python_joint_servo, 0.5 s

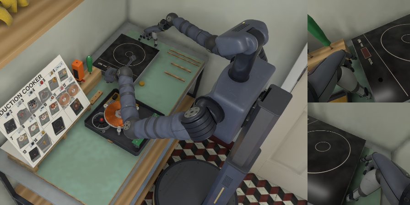R joints 50 29 -23 39 67 -57 -21, 702 -345 866, -5 33 -94, 99 13 -1, 72, tips 15 -12 123, 15 105 124, 6 43 74, -10 40 66, -22 39 60. L joints 47 12 -57 72 22 -58 65, 657 -4 872, 4 -34 -94, -99 -12 0, 71, tips 15 12 123, 15 -105 124, 6 -44 74, -10 -40 66, -21 -39 59. Torso joints 757. Base. Camera -142 923 2253, 31 -53 -79, -80 -59 8
right.servo_j([0.877, 0.498, -0.395, 0.672, 1.161, -0.994, -0.362])
right.gripper.move(0.072)
right.move_thumb(0.015, -0.012, 0.123)
right.move_index(0.015, 0.105, 0.124)
right.move_middle(0.006, 0.043, 0.074)
right.move_ring(-0.010, 0.040, 0.066)
right.move_little(-0.022, 0.039, 0.060)
left.servo_j([0.824, 0.205, -0.990, 1.256, 0.381, -1.013, 1.141])
left.gripper.move(0.071)
left.move_thumb(0.015, 0.012, 0.123)
left.move_index(0.015, -0.105, 0.124)
left.move_middle(0.006, -0.044, 0.074)
left.move_ring(-0.010, -0.040, 0.066)
left.move_little(-0.021, -0.039, 0.059)
torso.move(0.757)
base.move(0.000, 0.000, 0.000)

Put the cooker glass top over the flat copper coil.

right.servo_j([0.841, 0.479, -0.405, 0.719, 1.135, -0.969, -0.315])
right.gripper.move(0.071)
right.move_thumb(0.016, -0.012, 0.123)
right.move_index(0.016, 0.106, 0.124)
right.move_little(-0.021, 0.039, 0.059)
left.servo_j([0.816, 0.153, -0.997, 1.175, 0.346, -0.970, 1.153])
left.move_index(0.015, -0.106, 0.124)
left.move_ring(-0.010, -0.040, 0.065)
